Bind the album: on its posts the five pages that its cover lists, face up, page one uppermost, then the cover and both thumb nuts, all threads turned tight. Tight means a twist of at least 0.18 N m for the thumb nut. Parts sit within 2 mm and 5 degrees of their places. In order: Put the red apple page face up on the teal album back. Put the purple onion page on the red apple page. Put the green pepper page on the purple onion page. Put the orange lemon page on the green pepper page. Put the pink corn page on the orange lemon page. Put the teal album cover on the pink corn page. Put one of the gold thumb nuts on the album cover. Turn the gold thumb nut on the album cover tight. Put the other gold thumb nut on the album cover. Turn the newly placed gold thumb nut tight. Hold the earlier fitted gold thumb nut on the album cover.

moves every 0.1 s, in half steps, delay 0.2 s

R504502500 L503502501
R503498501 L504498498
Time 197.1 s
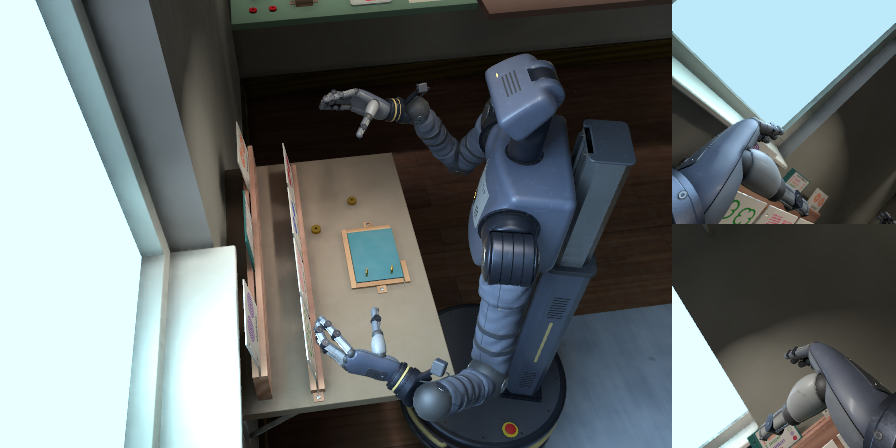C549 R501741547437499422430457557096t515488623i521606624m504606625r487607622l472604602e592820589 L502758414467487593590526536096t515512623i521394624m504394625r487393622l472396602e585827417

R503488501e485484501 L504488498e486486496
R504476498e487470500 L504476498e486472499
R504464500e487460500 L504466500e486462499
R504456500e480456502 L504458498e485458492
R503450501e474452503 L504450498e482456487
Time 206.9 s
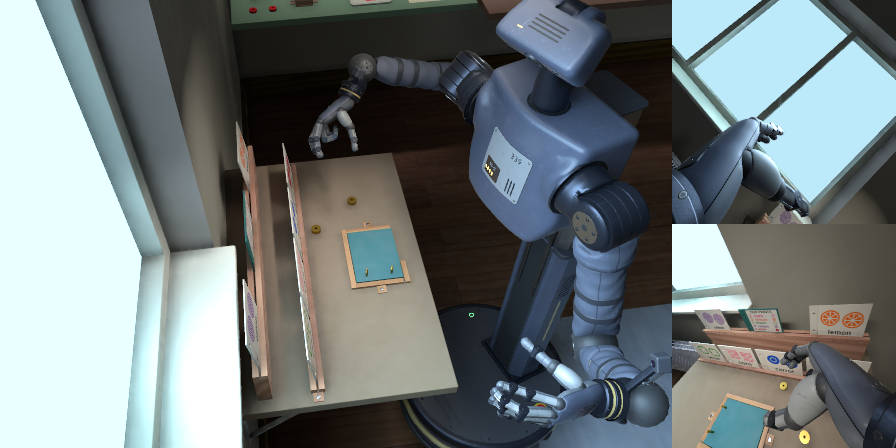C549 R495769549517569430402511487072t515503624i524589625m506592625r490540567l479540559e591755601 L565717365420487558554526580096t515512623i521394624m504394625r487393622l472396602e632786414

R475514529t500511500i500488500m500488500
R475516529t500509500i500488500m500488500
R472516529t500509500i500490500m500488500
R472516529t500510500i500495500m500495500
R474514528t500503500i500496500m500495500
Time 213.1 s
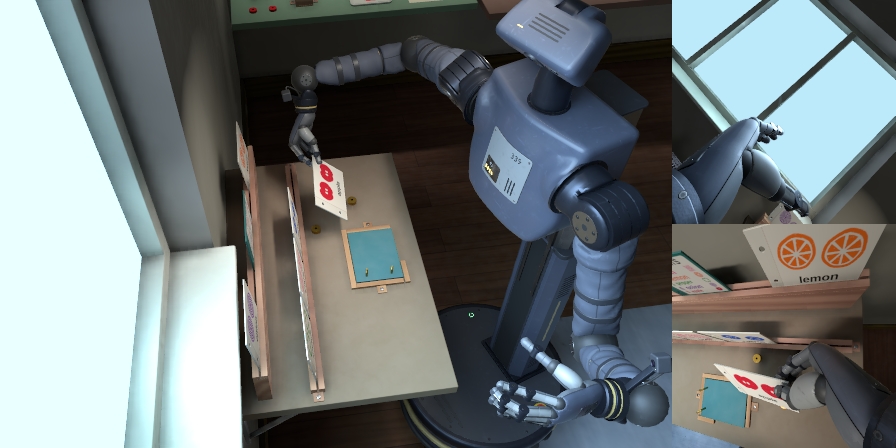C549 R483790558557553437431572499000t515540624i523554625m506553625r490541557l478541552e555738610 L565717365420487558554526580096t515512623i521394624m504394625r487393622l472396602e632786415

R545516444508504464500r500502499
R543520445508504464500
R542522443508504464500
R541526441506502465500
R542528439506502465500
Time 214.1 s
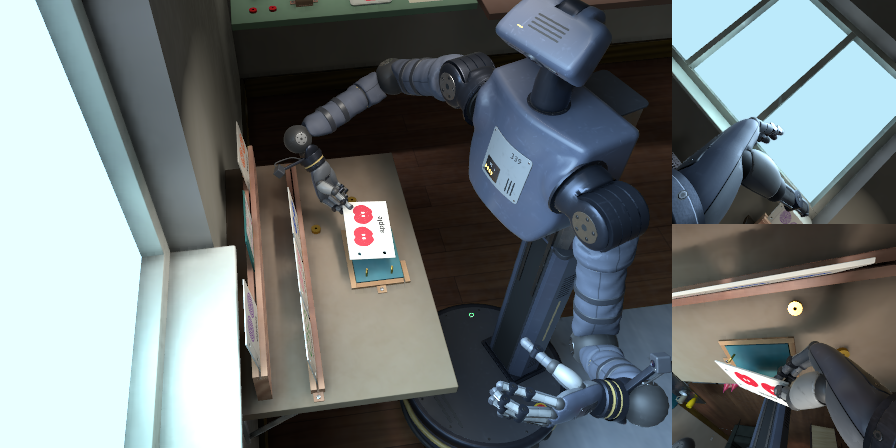C549 R504801525577516438492599515000t515540624i523554625m506553625r490543556l478542551e538748598 L565717365420487558554526580096t515512623i521394624m504394625r487393622l472396602e632786415

R510506493
hold
R505502502500500500500
hold
hold
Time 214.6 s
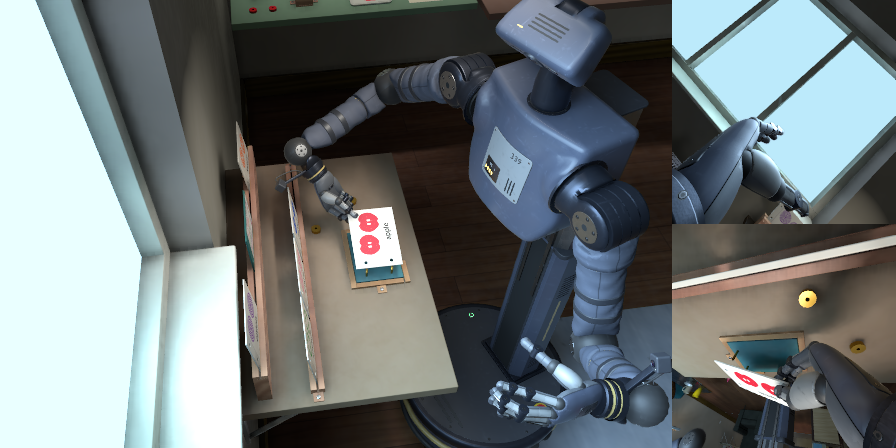C549 R506802521578510438500599517000t515540624i523554625m506553625r490543556l478542551e537753594 L565717365420487558554526580096t515512623i521394624m504394625r487393622l472396602e632786415

hold
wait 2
R503500505
hold
R505502504
hold
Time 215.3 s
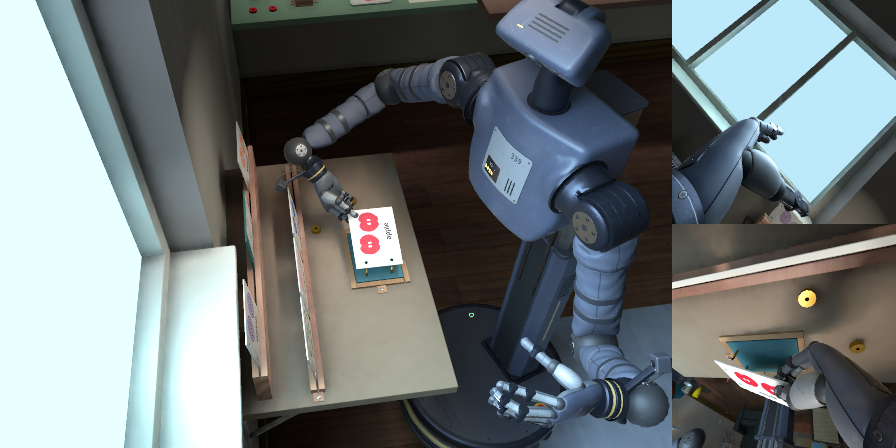C549 R506802521578510438500599517000t515540624i523554625m506553625r490543556l478542551e537753594 L565717365420487558554526580096t515512623i521394624m504394625r487393622l472396602e632786415

hold
R505510502496500500500
R508520502493502499500
R508524502492502498500
R505524502491502500500
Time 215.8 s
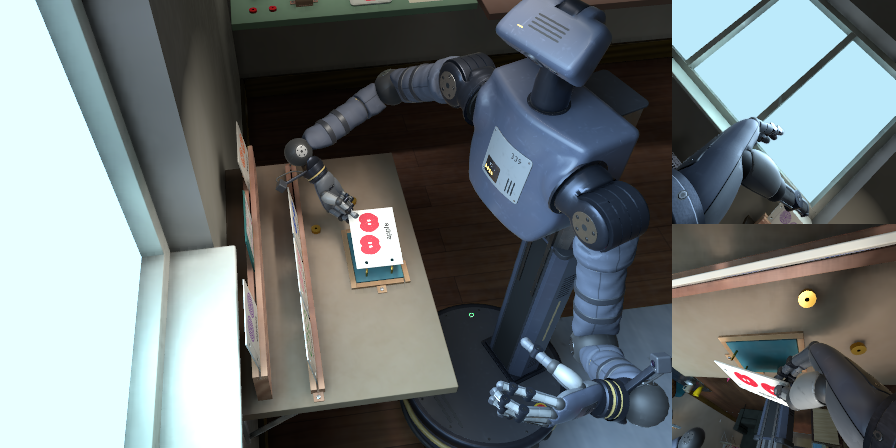C549 R507804521578509438501599515000t515540624i523554625m506553625r490543556l478542551e537753594 L565717365420487558554526580096t515512623i521394624m504394625r487393622l472396602e632786415

R505524502
R505524502
R505524502500500500500
R503522501
R503514501
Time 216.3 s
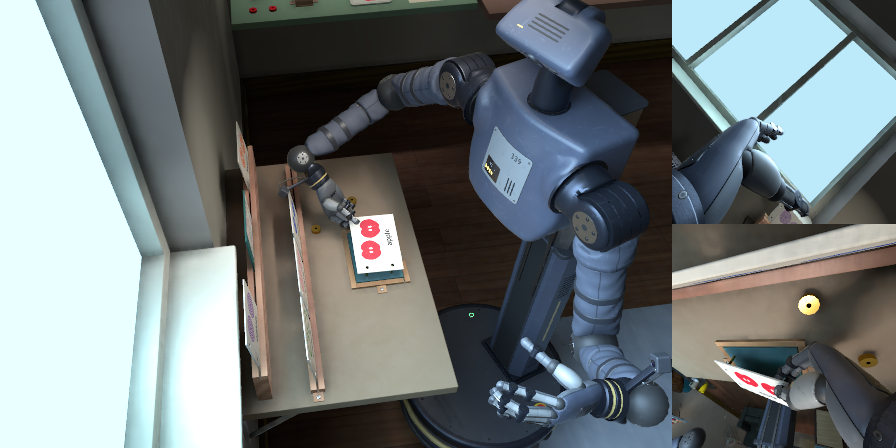C549 R507810521577506437501599510000t515540624i523554625m506553625r490543556l478542551e539756592 L565717365420487558554526580096t515512623i521394624m504394625r487393622l472396602e632786415

hold
hold
Rt500514495m500495498
R504502503
R504502503503500501500
R504504500508502502500t500511496i499494498m500496498
